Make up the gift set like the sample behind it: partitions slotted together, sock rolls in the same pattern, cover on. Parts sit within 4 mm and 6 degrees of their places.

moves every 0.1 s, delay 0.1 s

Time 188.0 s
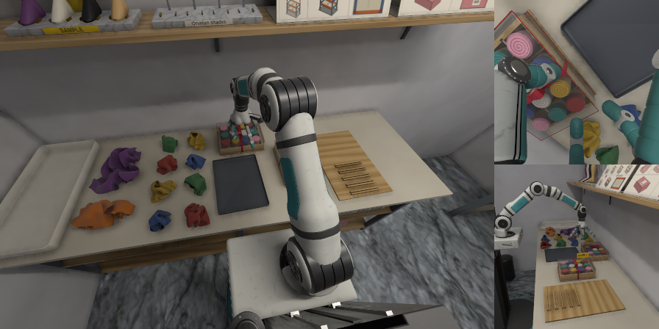C554 R494662423500600500401500484066t500459646i613464629m524533646r476534646l387464629e523557335

done
